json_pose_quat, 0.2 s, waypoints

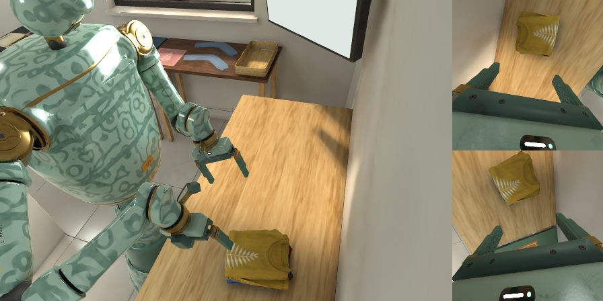R 419 -179 337, 39 16 -91, 92 4 40, 110. L 392 40 338, 42 -9 -91, -90 -14 -40, 110. Base. Camera 636 -472 1015, -30 64 -71, 94 34 -9
{"right": {"position": [0.419, -0.179, 0.337], "rotation": [0.090, 0.665, 0.715, 0.196], "gripper": 0.110}, "left": {"position": [0.392, 0.040, 0.338], "rotation": [0.108, -0.731, 0.647, -0.189], "gripper": 0.110}, "base": [0.000, 0.000, 0.000]}

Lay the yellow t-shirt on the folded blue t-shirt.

{"right": {"position": [0.420, -0.179, 0.338]}, "base": [-0.003, 0.001, 0.000]}
